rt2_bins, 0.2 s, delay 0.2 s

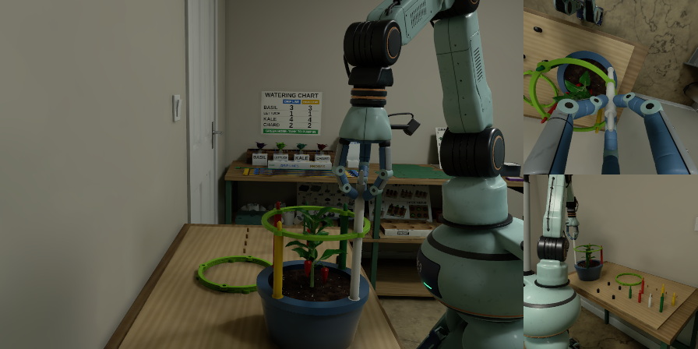R 300 313 1084, 2 0 -100, 25 97 0, 9, tips 0 -12 145, 10 6 145, -12 7 145. Base. Camera 458 1079 1257, 2 -98 -19, -100 -3 2

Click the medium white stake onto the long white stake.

0 128 128 134 128 128 128 245 128 128 128 128 128 128 128 128 128 128 128 128
